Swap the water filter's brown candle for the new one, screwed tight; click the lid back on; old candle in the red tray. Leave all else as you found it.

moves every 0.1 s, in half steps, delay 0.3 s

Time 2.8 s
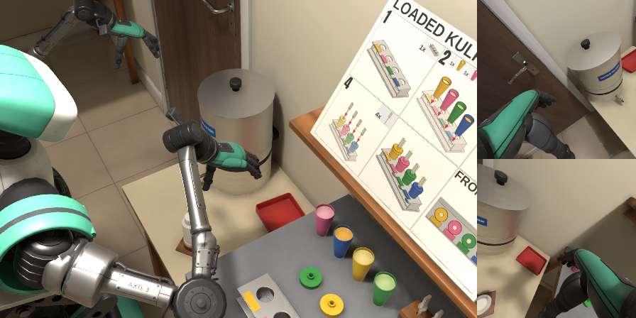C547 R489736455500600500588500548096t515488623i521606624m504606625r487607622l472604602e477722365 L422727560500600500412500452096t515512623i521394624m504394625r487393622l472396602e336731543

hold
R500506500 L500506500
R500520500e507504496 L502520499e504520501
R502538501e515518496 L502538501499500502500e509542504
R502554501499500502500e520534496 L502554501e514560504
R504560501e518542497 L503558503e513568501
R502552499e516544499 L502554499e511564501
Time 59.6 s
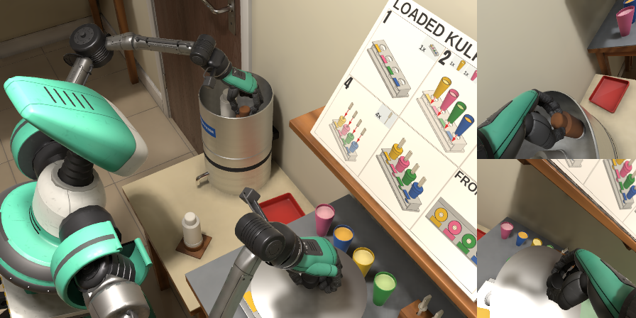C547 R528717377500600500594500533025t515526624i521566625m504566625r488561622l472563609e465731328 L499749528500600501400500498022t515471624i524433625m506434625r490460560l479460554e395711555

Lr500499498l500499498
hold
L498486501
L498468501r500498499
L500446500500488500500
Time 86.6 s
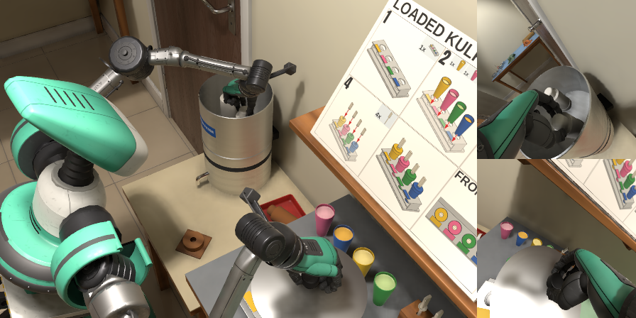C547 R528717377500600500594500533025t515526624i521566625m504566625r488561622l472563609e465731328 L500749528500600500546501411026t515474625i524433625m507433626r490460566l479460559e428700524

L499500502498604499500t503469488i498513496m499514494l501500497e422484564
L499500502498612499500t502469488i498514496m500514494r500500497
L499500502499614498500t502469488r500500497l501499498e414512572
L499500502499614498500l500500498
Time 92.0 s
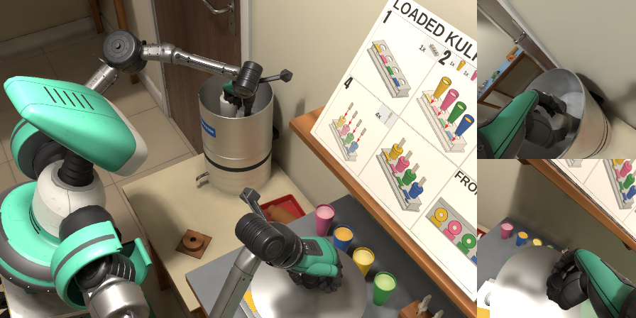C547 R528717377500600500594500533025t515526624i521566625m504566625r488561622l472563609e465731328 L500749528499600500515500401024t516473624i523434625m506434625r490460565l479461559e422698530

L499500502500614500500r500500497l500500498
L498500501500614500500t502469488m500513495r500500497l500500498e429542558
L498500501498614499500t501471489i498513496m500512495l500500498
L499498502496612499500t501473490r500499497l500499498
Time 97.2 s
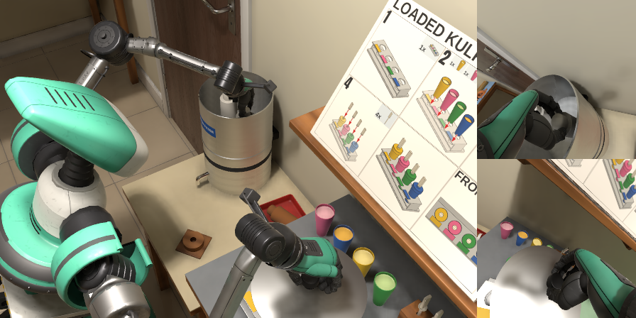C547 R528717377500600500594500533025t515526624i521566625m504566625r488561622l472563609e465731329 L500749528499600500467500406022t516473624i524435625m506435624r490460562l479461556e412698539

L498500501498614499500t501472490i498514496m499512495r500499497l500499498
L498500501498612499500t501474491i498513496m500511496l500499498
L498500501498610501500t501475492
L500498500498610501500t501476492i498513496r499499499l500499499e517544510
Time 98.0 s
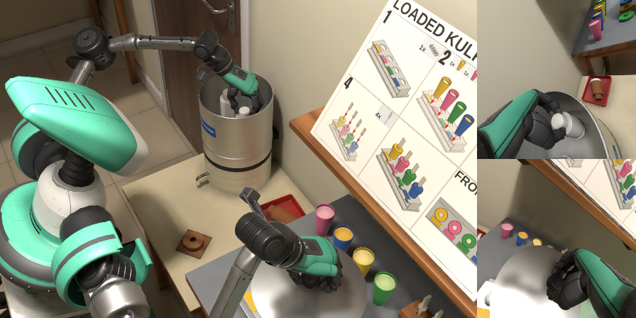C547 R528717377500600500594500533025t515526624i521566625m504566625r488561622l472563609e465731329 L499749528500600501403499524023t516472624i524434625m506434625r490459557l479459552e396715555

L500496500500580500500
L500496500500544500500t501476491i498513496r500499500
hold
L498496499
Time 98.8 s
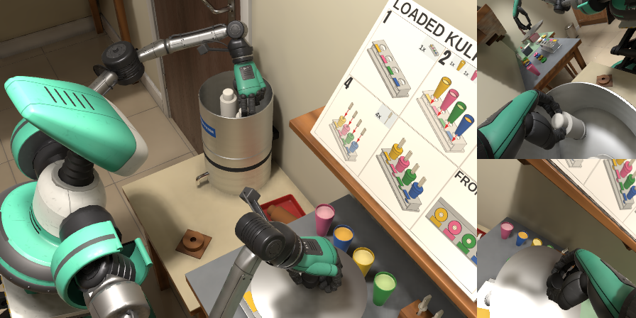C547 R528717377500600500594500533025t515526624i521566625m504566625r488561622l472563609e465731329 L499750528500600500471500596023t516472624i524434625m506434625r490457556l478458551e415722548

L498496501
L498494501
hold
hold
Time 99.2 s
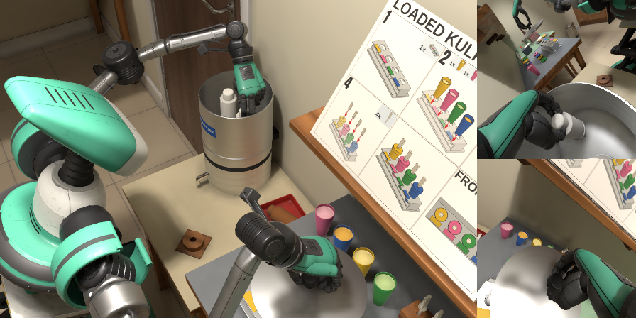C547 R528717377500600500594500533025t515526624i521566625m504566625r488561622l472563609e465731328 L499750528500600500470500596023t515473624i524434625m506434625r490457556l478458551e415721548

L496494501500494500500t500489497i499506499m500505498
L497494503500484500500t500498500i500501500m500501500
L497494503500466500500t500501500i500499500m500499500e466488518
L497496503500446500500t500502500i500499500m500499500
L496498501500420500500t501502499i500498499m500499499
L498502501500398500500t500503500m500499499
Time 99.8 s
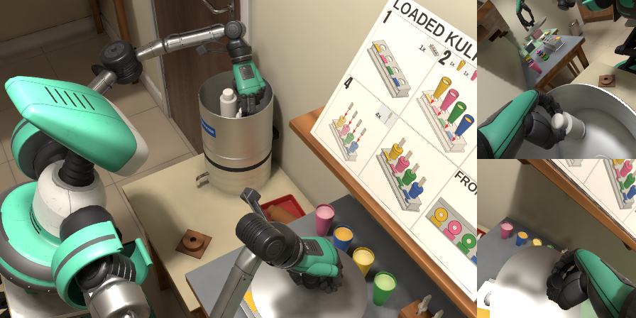C547 R528717377500600500594500533025t515526624i521566625m504566625r488561622l472563609e465731328 L499750528500600500464500593025t515473625i525433626m506433626r490457556l478458551e414721549

L499502498500388500500i500499499e430468516
L499502498500386500500i499499500
L499500496500388500500
Rt502525491i498487496 L499502498502390499500m500501500e489452484
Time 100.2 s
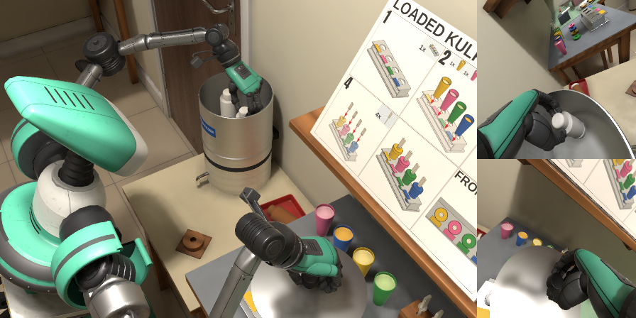C547 R528717377500600500594500533025t515526624i521566625m504566625r488561622l472563609e465731329 L499749529499600500418499558030t515476624i525431625m506430625r490457556l478458551e402719555

L500502500502390499500i500501500r500501501l500501501
L500502500502386499500e535444461
L500498500502386499500
Rt502527491 L500498500502386501500e568448439
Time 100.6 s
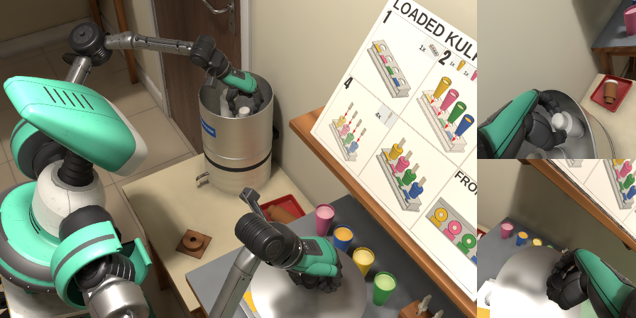C547 R528717377500600500594500533025t515526624i520566625m504566625r488561622l472563609e465731328 L499749528499600500401499484032t515477624i524430625m506430625r490457556l478458551e394710554

L498500501502386501500m500499500r500502503l501500502
L500500500502384501500r500501506l501501505
L500500500503386503500e587490425
L499500498503388503500r500501503l500501502
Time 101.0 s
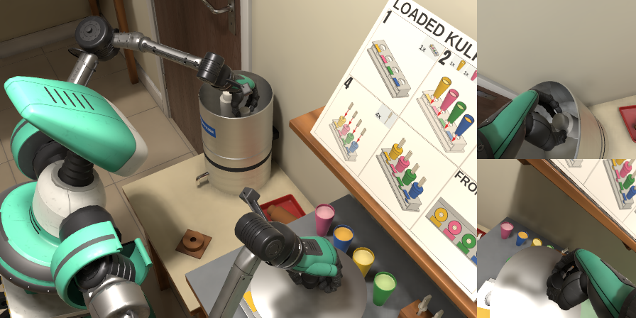C547 R528717377500600500594500533025t515526624i520566625m504566625r488561622l472563609e465731329 L499749528500600499441499419031t515477624i524431625m506431625r490458557l478459552e403700545

Rt502526491 L499498498503396503500t500499500i499499500r500500502l500500502
L499500498501408502500r500500502e565522442
L499500498501442502500r500500502
Lr500500502l500500502
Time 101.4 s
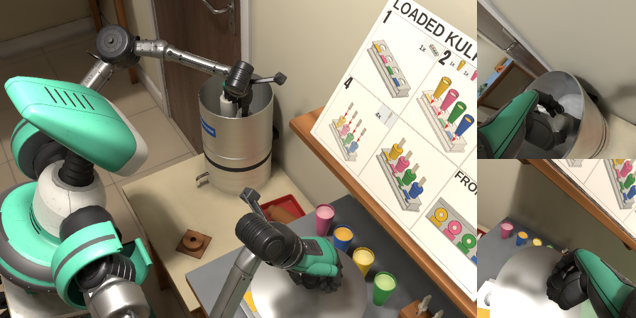C547 R528717377500600500594500533025t515526624i520566625m504566625r488561622l472563609e465731329 L499749528501600500516500401031t515477624i524431625m506430625r490460563l478460556e419697532

Rt501525492 L498500501500496500500
hold
L498500501l501501501
L498498501500502500500i500503501m500504501
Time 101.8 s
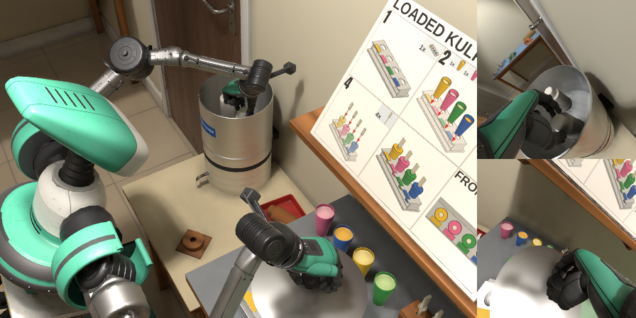C547 R528717377500600500594500533025t515526624i520566625m504566625r488561622l472563609e465731329 L499749528500600500548500412031t515476624i523430625m506430625r490460565l478460558e428700523

L498498501500506500500
L500498500500520500500i500504500m500505500
L500500500500540500500t500497499i500502499m500501499
L498500501500564500500t501486497i500506498m500505497r500500499l500499498
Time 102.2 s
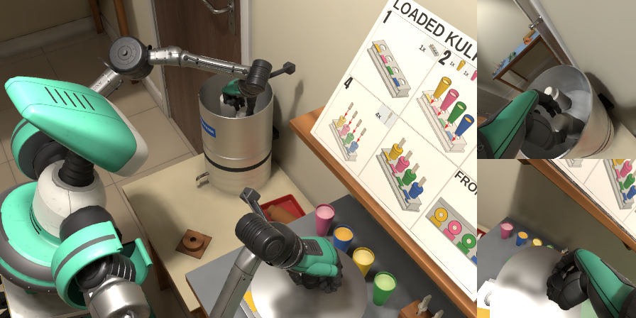C547 R528717377500600500594500533026t515526624i520566625m504566625r488561622l472563609e465731329 L499749528500600500548500412030t515476624i523431626m506432626r490460566l479461560e428700524

L496500501500588500500t502474492i499511496m499511495r500500497l501500497e436480553
L496500501500606500500t503467488i498515495m499515494l501500497
L497500503500614500500r500500497l501500497e416498570
L499500502498614499500i498516495r500500497
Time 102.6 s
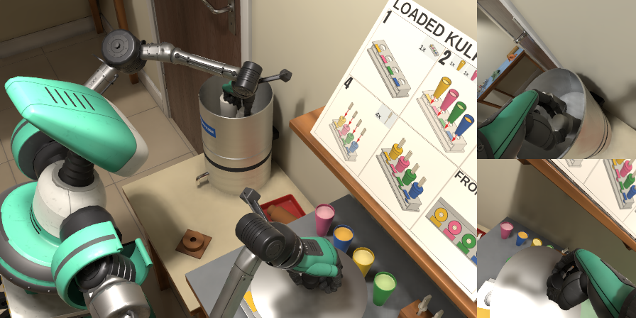C547 R528717377500600500594500533026t515526624i520566625m504566625r488561622l472563609e465731329 L499749528500600500516500401024t516474624i524434625m506435624r490460565l479461559e423698528

L498500501498614499500t501469488l500500498e418530569
L498500501498614499500r500500497l500500498
L498502501500616500500t500470488i498515495l500500498e436548553
L498502501498614501500t500472489r500499497l500499498
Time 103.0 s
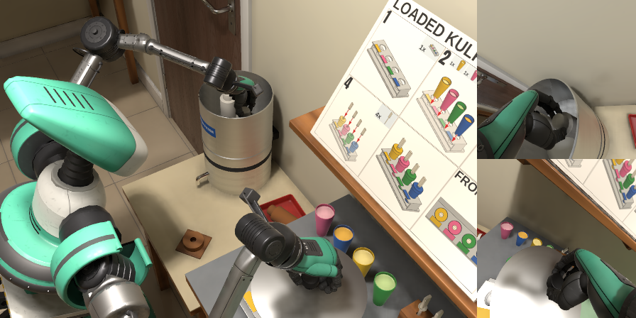C547 R528717377500600500594500533026t515526624i520566625m504566625r488561622l472563609e465731328 L499749528500600500442500418022t517473624i524435625m505436624r490460561l479461555e408698541

L498500499498612499500t500473490i498514496m500513495l500499498
L498500501498610499500t500474491r500499498e492550523
L498500501498610499500t500475491m500513495r500499498l500499499
L500500500498610501500t500477492i498513496m500512495l500499499
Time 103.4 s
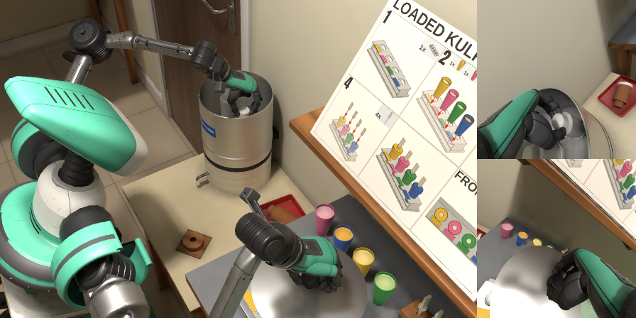C547 R528717377500600500594500533026t515526624i520566625m504566625r488561622l472563609e465731329 L499749528499600501401499484022t516472624i524434625m505435625r490460558l479460553e396707552

L500500500498612501500t500478492r499499499
L500498500498612501500t500478493i498512496m500511495r499498499l500499499e578526474
L500498500498602499500t500479493
L499498498498582499500t500478492
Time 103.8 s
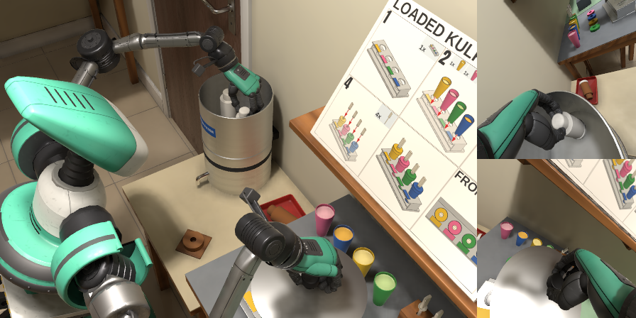C547 R528717377500600500594500533026t515526624i520566625m504566625r488561622l472563609e465731328 L499750528500600501412499548022t515472624i524434625m505435625r490459556l478459551e398716555

L498498501500548500500t501476492i498512496
Lt501474491i498513496m500512495
Rt500525492i500488497m501489496 Lt502471489i498515495m500514494
hold
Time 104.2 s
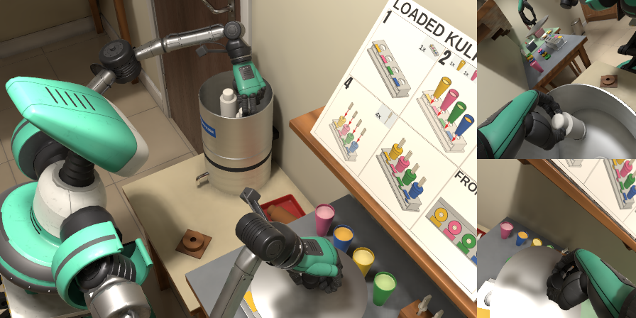C547 R528717377500600500594500533026t515526624i520566625m504566625r488561622l472563609e465731329 L499750528500600499468501595023t515473624i524435625m505435625r490457556l478458551e413721549

Lt501474491i498513496m500513495
Rt501523492 L498498501500494500500t500488497i499506498m500506498
L497498503500488500500t500501500i500499500m499500500
Rt501522493 L497498503500472500500m500499500e471494516
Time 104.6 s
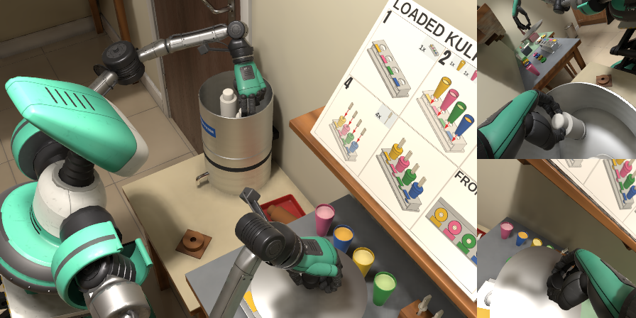C547 R528717377500600500594500533026t514526624i520566625m504567625r488561622l472563609e465731329 L499750528500600500471500596022t515472624i524435625m506435625r490457556l478458550e416721548

L497498503500452500500t501502500i500499500m500499500
Rt502522493 L499500502500428500500t501502500i500498500m500499500
L498500501500408500500m500499499e423478530
L500500500500396500500i499499500
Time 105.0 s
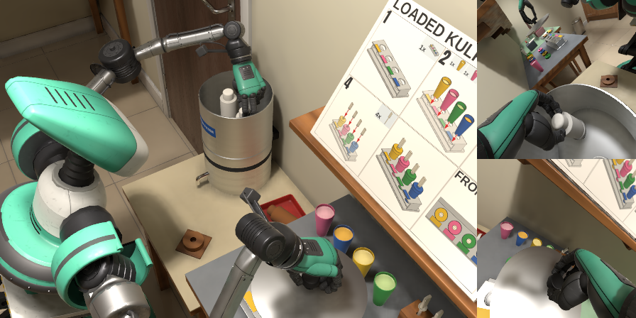C547 R528717377500600500594500533026t514526624i521566625m504567625r488561622l472563609e465731329 L499750528499600500459500591026t514474624i524433625m505433625r490457556l478458550e413721549

L497498497500394500500
L497502497500394500500
L499502498502394499500e476454490
L500500500502394499500m500501500
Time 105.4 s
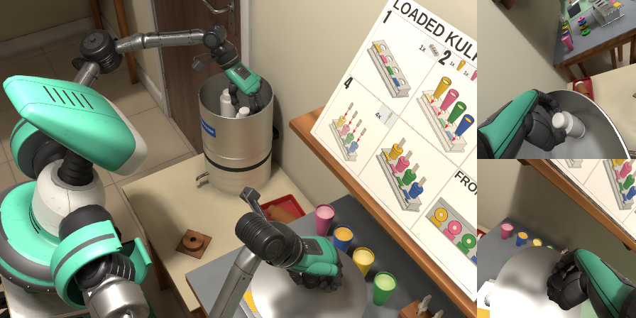C547 R528717377500600500594500533026t514526624i521566625m504567625r488561622l472563609e465731328 L499750529499600500413499549030t515476624i524430625m505431625r490457556l478458550e399717555

L499498498502394499500e518442468
L498496499502394499500
L498498501502392499500e557466459
L500500500502392501500t500501500i500501500r500501502l500501501
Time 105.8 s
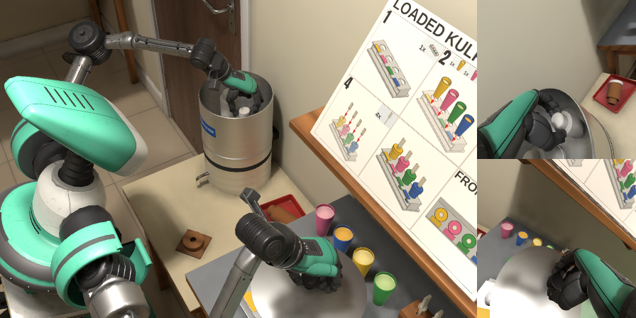C547 R528717377500600500595500533026t514526624i521566625m504567625r488561622l472563609e465731328 L499750528499600499403499478030t515476624i523430625m505431624r490457556l478458550e394709553

L500502500502394501500
L499498498502400501500m500499500r500500503l500501501
L499498496501408502500r500500503l500500501e569482437
L499498496501436502500l501500501
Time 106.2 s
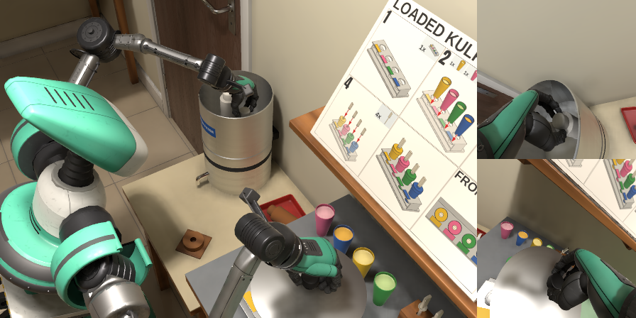C547 R528717377500600500594500533026t514526624i521566625m504567625r488561622l472563609e465731329 L499750528500600499443500417030t515476624i523431625m505432625r490458557l478459551e404701546

L499498498501470502500l501500501
Rt503522493 L498500501501492502500r500500502l500500501
Li500499500l501503503
Lm501499500r500500502l501502506
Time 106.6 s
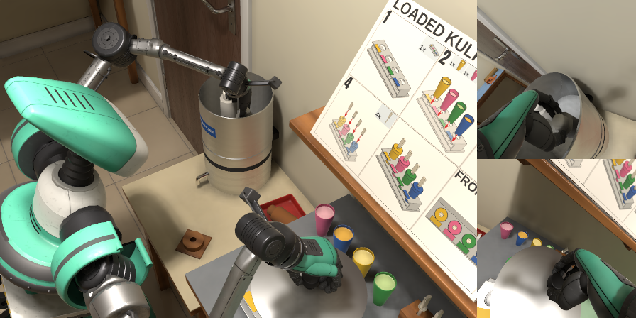C547 R528717377500600500594500533026t514526624i521566625m504567625r488561622l472563609e465731329 L499749528501600500494500400031t515477624i523431625m505431625r490458560l478459552e417698535

Lr500500502l501501505
Lr500500502
L500502500r500500502l500500502
hold
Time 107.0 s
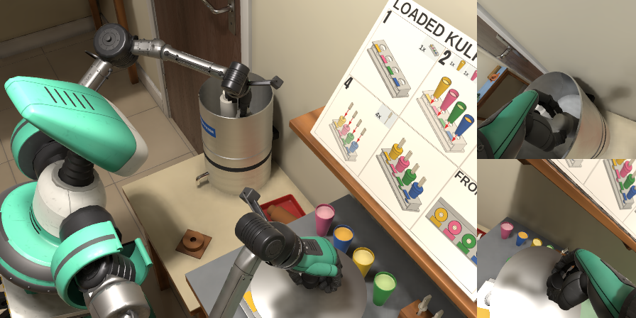C547 R528717377500600500594500533026t515526624i521566625m504567625r488561622l472563609e465731329 L499750528500600500495500400031t515477624i523430625m506430625r490458562l479462557e418698534

Lr500501501
Lr500501501
hold
Lr500501501
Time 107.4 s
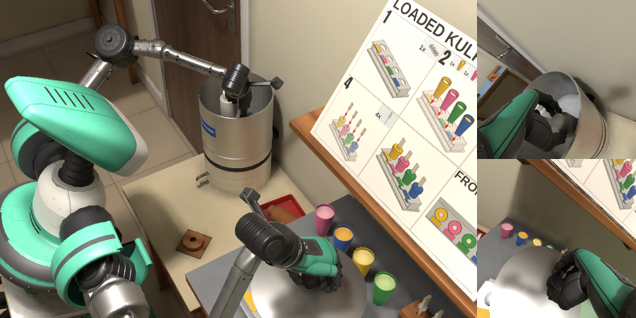C547 R528717377500600500594500533026t515526624i521566625m504567625r488561622l472563609e465731329 L499750528500600500495500400032t515477624i523430625m506430625r490459565l478461560e418698534

L498500501500502500500t500497500i500503500m500503500r500501501
L498500501500506500500t500492500i500504500m500508500e492492500
L498500501500516500500t500491500i500504500m500509500
L498498501500534500500t500502500i500504500m500504500
L498500501500558500500t501492498i500504499m500502499
L500500500498588501500t501479493i499510497m499508496r500500497l501499498e437514555
L500500500498610499500t503467488i498515495m499513494
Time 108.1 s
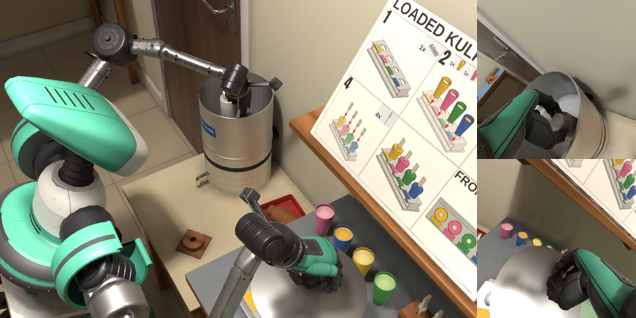C547 R528717377500600500594500533026t515526624i521566625m504567625r488561622l472563609e465731329 L499750528500600500490500400025t515474625i523433625m506435625r490460566l478461560e416697534

L500498500498620499500t503467487i498516494m499514493r500500497l501499497e419538567
L500498500499622498500i498517494m500515493r500500497l501500497
L499498498499618498500
L499498498498610499500m500515494r500500497l500500498e466548533
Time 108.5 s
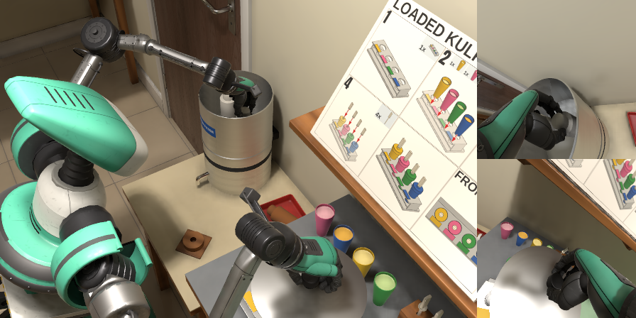C547 R528717377500600500594500533026t515526624i521566625m504567625r488561622l472563609e465731329 L499750528499600500439499421023t515473624i524434625m506436625r490460564l479461558e405700544

L499496498498588499500r500499497l500500498
L499496496498566499500
L499496496498556499500t501468487i497518494r500499497l500499498
L498496494498554501500
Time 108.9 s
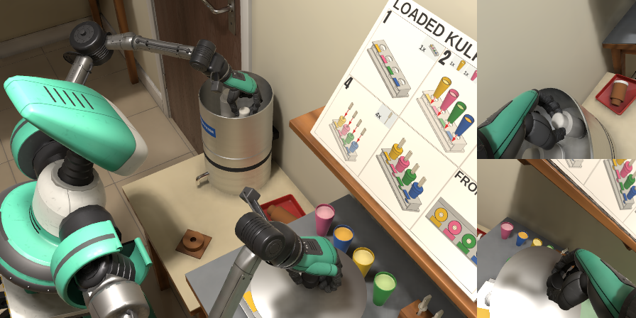C547 R528717377500600500594500533026t515526624i521566625m504567625r488561622l472563609e465731328 L499750529499600501401499490022t515472624i524434625m506435625r490460561l479461555e395710554

L498496494500554500500
L498496492500552500500t496469488m500513494r500499499l500499498
L498494492498552501500e527514494
L498494492498552501500t493469487l500499499e531510491
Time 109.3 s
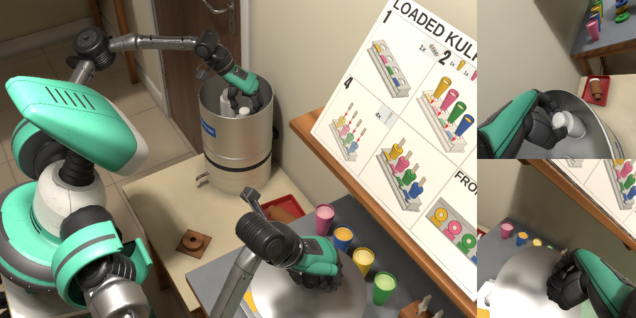C547 R528717377500600500594500533026t515526624i521566625m504567625r488561622l472563609e465731329 L500750529500600500405500531022t520472624i523433625m505437625r490459557l478460553e396715556

L496494493498542501500t492469487r499499499e524502491
L495494491498530501500e519502493
L495494491501522502500t487469487i499520494m501510495e519502493
L498496499500492500500e494500502
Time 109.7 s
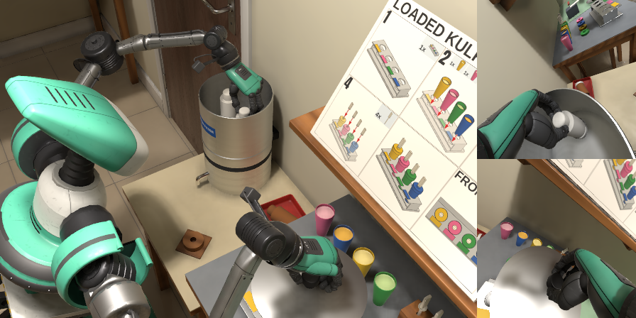C547 R528717377500600500594500533026t515526624i521566625m504567625r488561622l472563609e465731329 L500750529500600500421500562021t523471624i523433625m505438624r490458556l478459551e401718555

L498496499500486500500t484470487
Lt483469487
L497498497
Lt483470486i498520493
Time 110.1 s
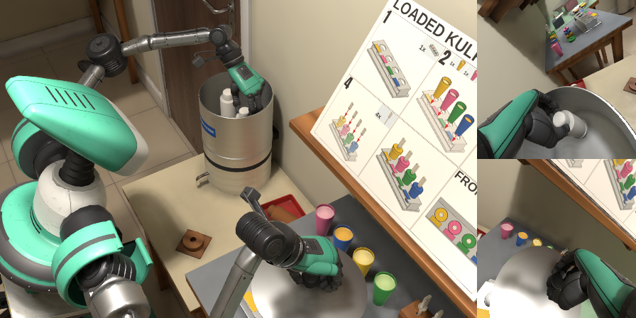C547 R528717377500600500594500533026t515526624i521566625m504567625r488561622l472563609e465731329 L500750529501600500427501569020t525471624i523432626m505439624r489457556l478458551e402719554

R494498508500498500500t503529490i500484495m501486494 L497498497500498500500t494484495i499510497m501506497
R484498525500496500500t503530489 L497498497500492500500t501500500i500500501m501500500
R471498552500492500500t503531489i499483494 L498496499501486502500t500501500i500499500m500499500
R459496576500490500500 L498496499499482502500t500501500i500498500m500498500
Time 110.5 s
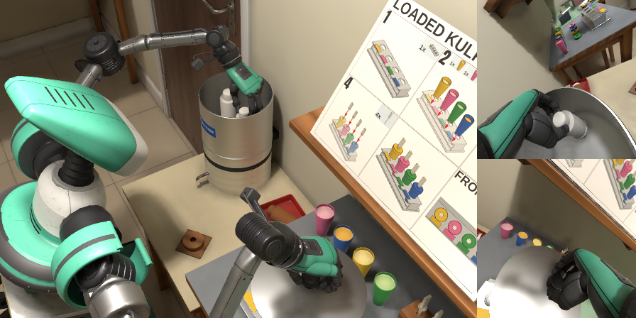C547 R528717377500600500594500533026t515526624i521566625m504567625r488561622l472563609e465731328 L500750529501600500424501565020t524471624i523432626m505439625r489457556l478458551e401719555

R452496593500486500500 L498498499498480501500t499501500m499498500
R448498602502484499500 L498498499500478500500t500501500i500497500m500497500
R447498605502484499500 L498498501500478500500t496505500i500496500m500491500r500501504l500501503
R446498603502486499500 L500498500500478500500t494505500i500498500m501493500
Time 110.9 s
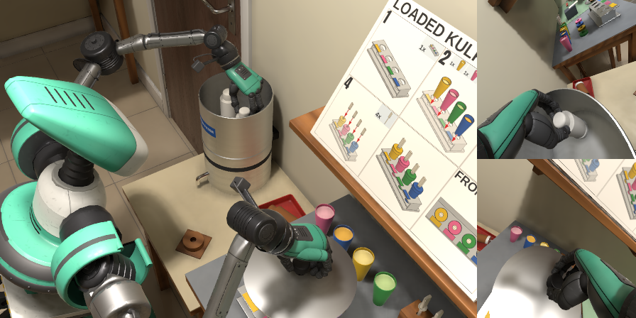C547 R523717387500600500593500537025t515526624i521566625m505567625r488561622l472563609e467730330 L500750529501600501419500558025t524474624i523430626m505437625r489457556l478458551e400718555

R444498603501486502500 L500490500500484500500t493503500m501495500r500502507l501502506
R445498605501484502500e539470543 L500472500t495501500l501501503
R447496605502484499500e537464550 L500446500501498502500t497500500r500499503l500500503e506474490
R448496604502484499500e539462556 L498424501t498500500r500500502l500500502e512464482
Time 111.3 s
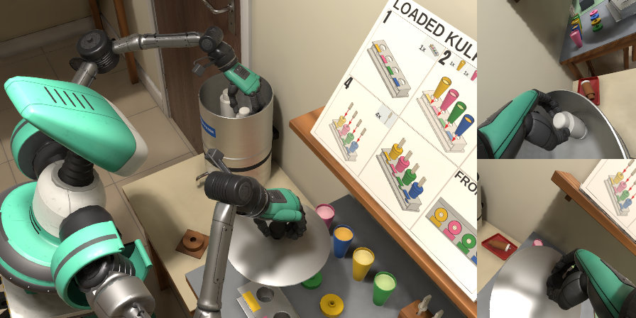C547 R513717407501600500588499547025t515526624i521566625m505567625r488561622l472563609e473726335 L500750529501600500411501545035t521478624i523427626m505429625r490458559l478459553e397717556

R449496606502484499500e539462564 L494404502500498500500r500500502
R451498607500484500500 L483402507498494501500r500501502
R458500610502482499500 L460422520499488502500l501500501
R465498612502482501500 L431454534501480502500
